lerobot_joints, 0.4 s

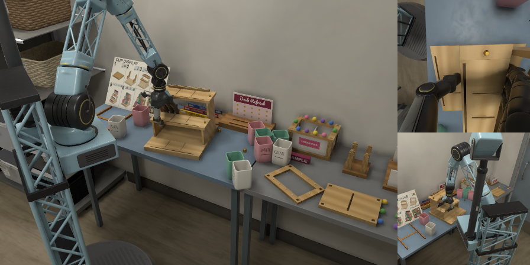R joints -43 34 -22 128 32 23 -39, 515 211 122, 0 0 -100, 83 56 1, 92, tips 0 -15 175, 30 98 174, 0 100 173, -30 102 172. Torso joints 598. Base. Camera -136 -1249 1020, 43 74 -52, 85 -52 -3
{"j1.pos": -43.4, "j2.pos": 34.2, "j3.pos": -21.6, "j4.pos": 127.9, "j5.pos": 32.4, "j6.pos": 22.8, "j7.pos": -38.8, "grip.pos": 61, "thumb_x.pos": 0.0, "thumb_y.pos": -15.4, "thumb_z.pos": 174.7, "index_x.pos": 30.3, "index_y.pos": 97.7, "index_z.pos": 174.3, "middle_x.pos": 0.0, "middle_y.pos": 100.1, "middle_z.pos": 172.9, "ring_x.pos": -30.3, "ring_y.pos": 102.2, "ring_z.pos": 171.9, "t1.pos": 598.4, "forward.pos": 0.0, "left.pos": 0.0, "turn_left.pos": 0.0}

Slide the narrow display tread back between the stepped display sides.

{"j1.pos": -48.2, "j2.pos": 34.8, "j3.pos": -22.8, "j4.pos": 127.3, "j5.pos": 33.7, "j6.pos": 23.3, "j7.pos": -32.0, "grip.pos": 51, "thumb_x.pos": 0.0, "thumb_y.pos": 5.7, "thumb_z.pos": 164.2, "index_x.pos": 30.3, "index_y.pos": 90.0, "index_z.pos": 177.8, "middle_x.pos": 0.0, "middle_y.pos": 93.3, "middle_z.pos": 176.1, "ring_x.pos": -30.3, "ring_y.pos": 94.4, "ring_z.pos": 175.8, "t1.pos": 598.3, "forward.pos": 0.0, "left.pos": 0.0, "turn_left.pos": 0.0}
